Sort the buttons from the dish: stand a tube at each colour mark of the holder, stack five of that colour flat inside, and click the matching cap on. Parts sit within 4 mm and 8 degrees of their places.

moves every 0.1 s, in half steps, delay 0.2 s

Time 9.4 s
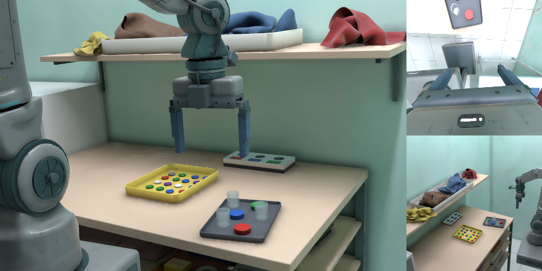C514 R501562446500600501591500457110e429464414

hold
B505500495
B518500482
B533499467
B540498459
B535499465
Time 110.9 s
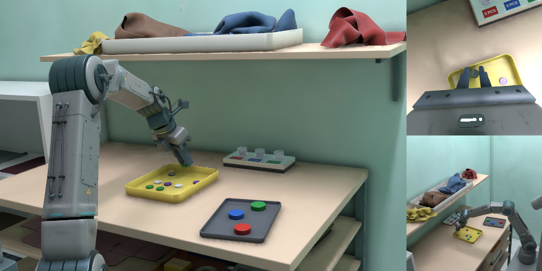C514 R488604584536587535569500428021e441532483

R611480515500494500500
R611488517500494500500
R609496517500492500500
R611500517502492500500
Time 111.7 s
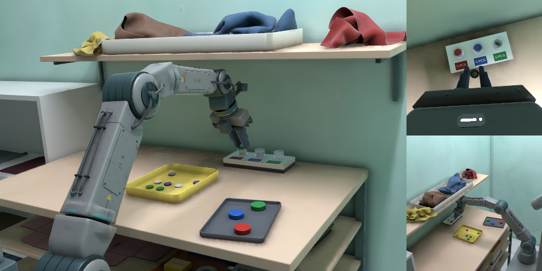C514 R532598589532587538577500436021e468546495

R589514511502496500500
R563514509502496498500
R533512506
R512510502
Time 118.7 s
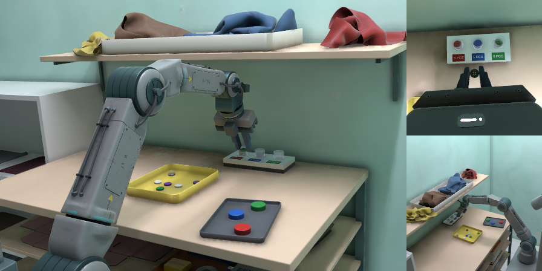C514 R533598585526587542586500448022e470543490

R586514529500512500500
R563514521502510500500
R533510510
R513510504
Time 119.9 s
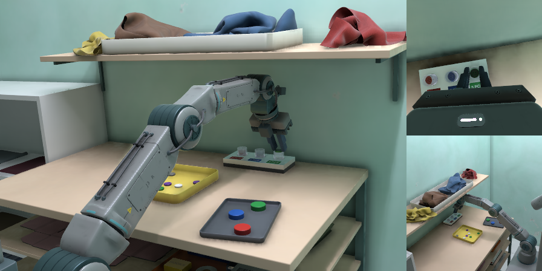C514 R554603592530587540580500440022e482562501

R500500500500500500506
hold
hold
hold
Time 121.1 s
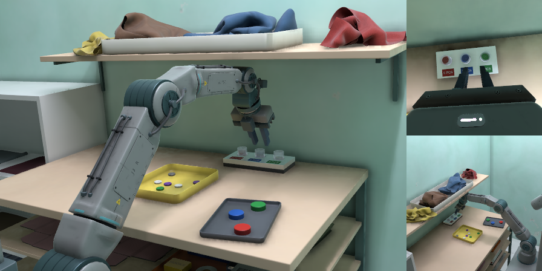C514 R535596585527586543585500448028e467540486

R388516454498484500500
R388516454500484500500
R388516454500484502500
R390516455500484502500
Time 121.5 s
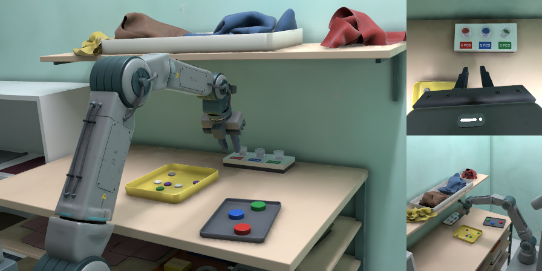C514 R512598576522586545591499458028e455529473

R390516455498484500500
R390516455498484500500
R388516454500484502500
R392516455500484502500
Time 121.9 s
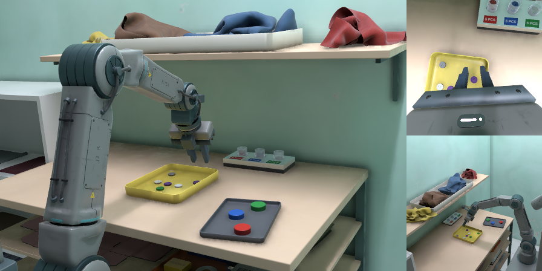C514 R489602567517586548595499468028e446523460

R411520462498486500500
R435524475498490500500
R468520486
R489508494
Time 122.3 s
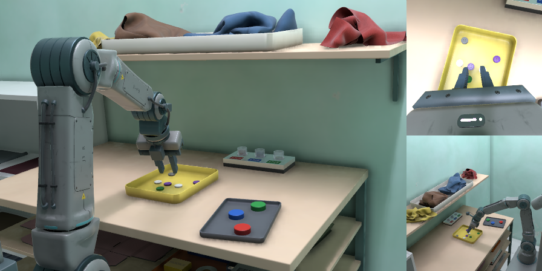C514 R469606558512587549598499478028e440521452

R498500500
hold
R500502500
R500520498
R500538498
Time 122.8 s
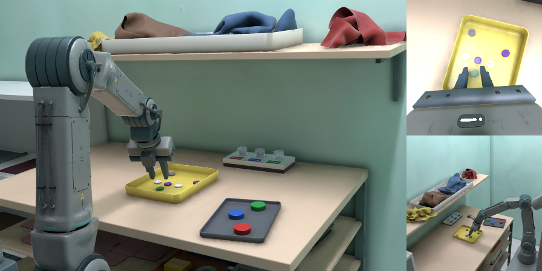C514 R467607557511587549598500479028e440521451

R500536500
R500522500
R500510500
R500504500
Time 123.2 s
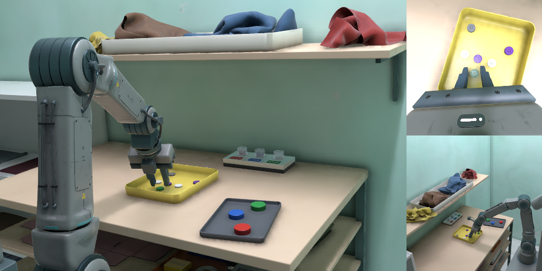C514 R467613557511587549598500479028e441522454

hold
hold
R500498500500500500492
hold
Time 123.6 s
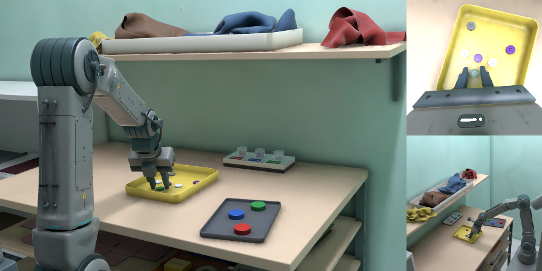C514 R467614557511587549598500479028e441522454

hold
hold
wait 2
R513474506
R532448514500504500500
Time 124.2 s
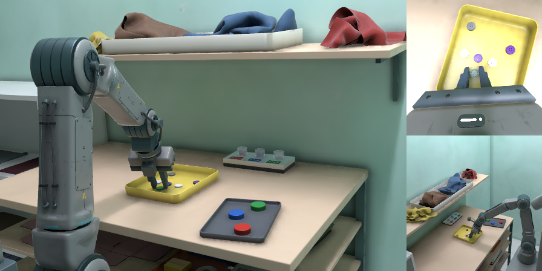C514 R467614557511587549598500479022e441522454

R557442522500508500500
R578454532500512500500
R593466538500514500500
R597472539500514500500
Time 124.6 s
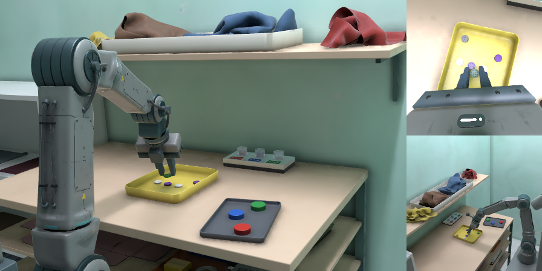C514 R477604561513587548597500474022e443522456

R599480539502514500500
R598486541502514500500
R598490541500514500500
R598492541500514500500
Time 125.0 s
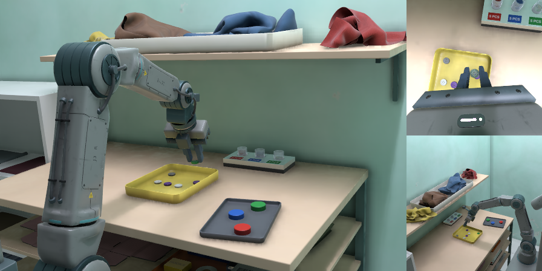C514 R497599569517587547594500465022e450525465

R599496539500514498500
R599498539500514498500
R599500539500514500500
R599502539502514500500
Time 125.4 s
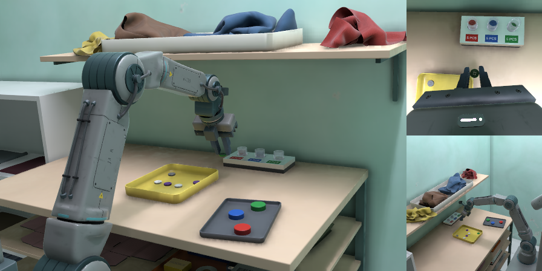C514 R517598577522587544590500456022e459532477

R599504539502514498500
R599506539502516498500
R598508541500514500500
R594510541500514500500
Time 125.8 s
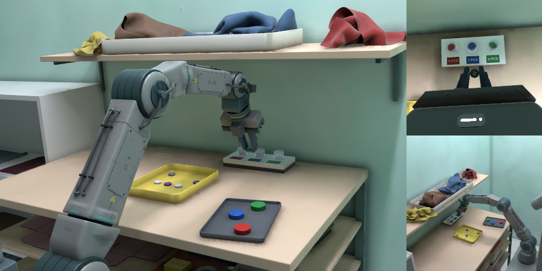C514 R537599585526587542585500447022e470544489

R582512532500512498500
R559512524502508498500
R531510511502504498500
R511510504
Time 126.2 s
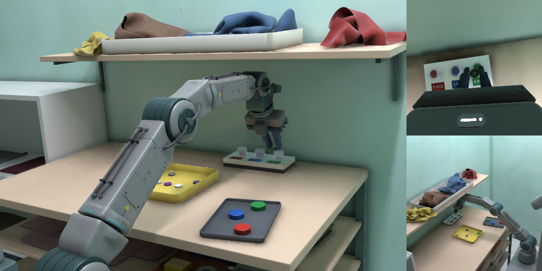C514 R553601592530587540580500440022e482561500

hold
hold
R500500500
hold
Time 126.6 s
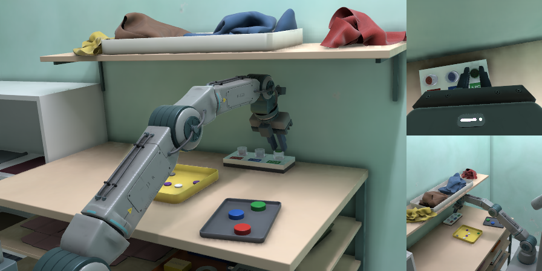C514 R554603592530587540580500440022e482562501

R500500500500500500506
hold
hold
hold
hold
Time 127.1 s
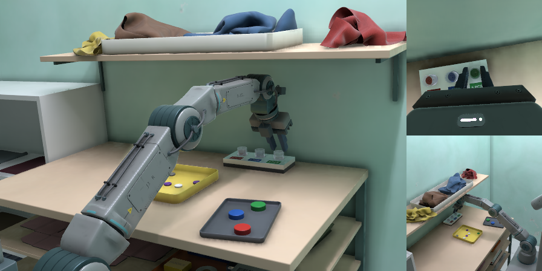C514 R554603592530587540580500440028e482562501

hold
R488484490500500500497
R469468478500500500497
R444460462500498500500
R424474448
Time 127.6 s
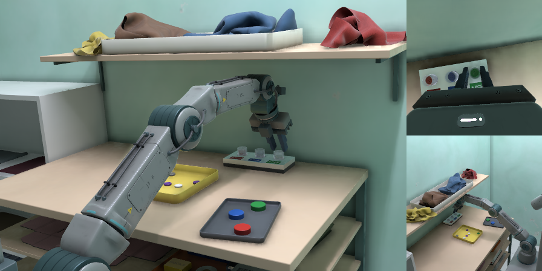C514 R553601591530587540580500440025e480557498

R411486438500496500500
R404492433500496500500
R404500431
R402504430498498502500
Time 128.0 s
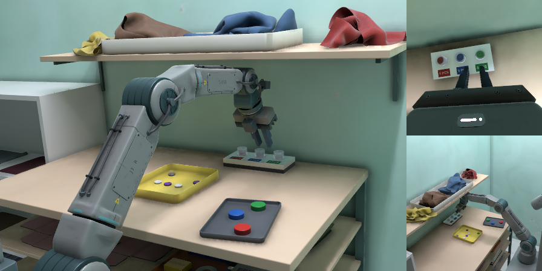C514 R538596581530586541581500441025e466538484

R404510431498496502500
R404512431
R404516433498496500500
R404516433
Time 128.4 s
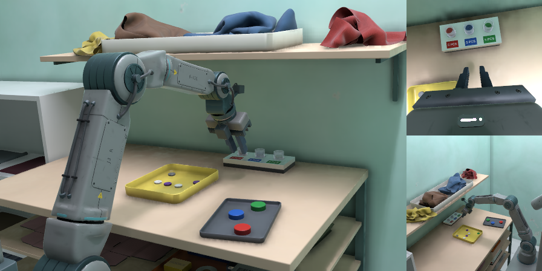C514 R518597567529586542582500443025e453527469

R406518431500496502500
R404520431500496502500
R404522431
R408524435498498500500
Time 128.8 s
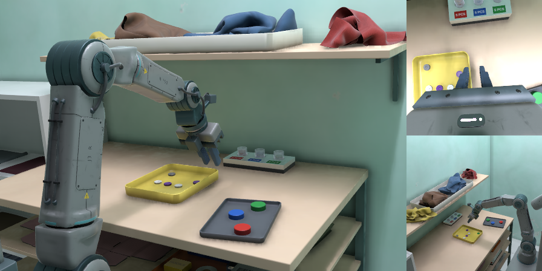C514 R499601553528586542584500445025e443521453

R424526446498496500500
R446526460
R471518481
R489506492
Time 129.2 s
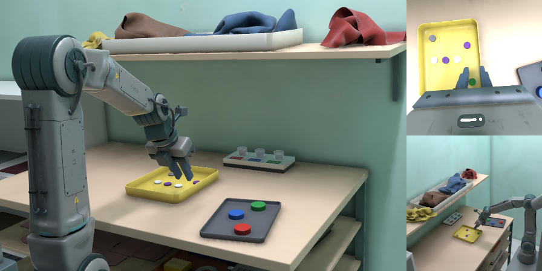C514 R481606541527586543585499447025e437520440

hold
R500500500
R502504502
R500522500
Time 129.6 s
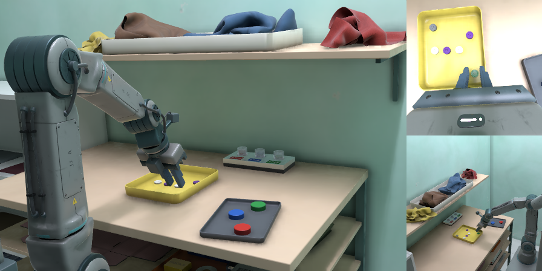C514 R479607539527586542585500447025e436520439

R500538500
R500536500
R500524500
hold
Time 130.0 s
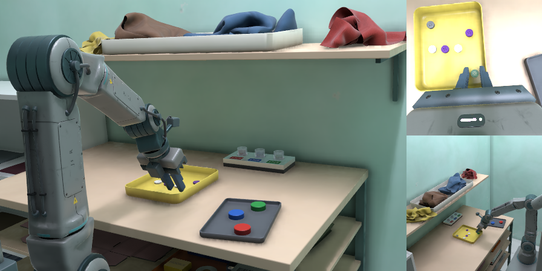C514 R479612539527587542585500447025e437520442

hold
hold
R500500500500500500495
hold
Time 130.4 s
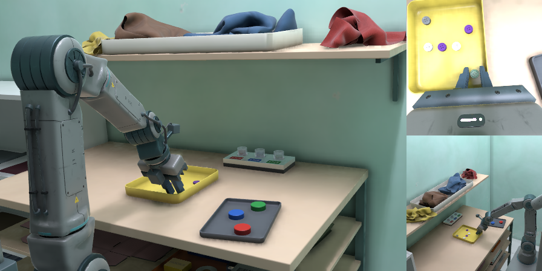C514 R479614539527587542585500447025e437520443

hold
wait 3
R502476500
R507452505
R525442519
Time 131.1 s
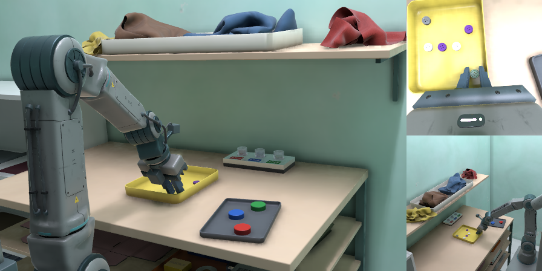C514 R479614539527587542585499447022e437520442

R547452533500502500500
R569462548
R581470559500504500500
R590478564
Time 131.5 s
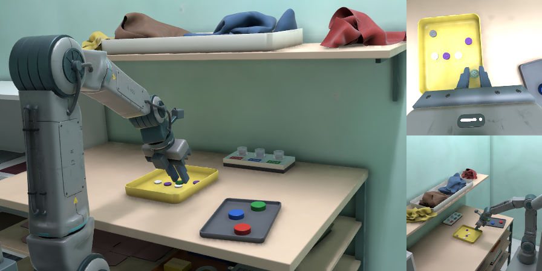C514 R485603544527587542584500446022e439520445

R592484565500504500500
R592488565
R592492565502504500500
R592496565
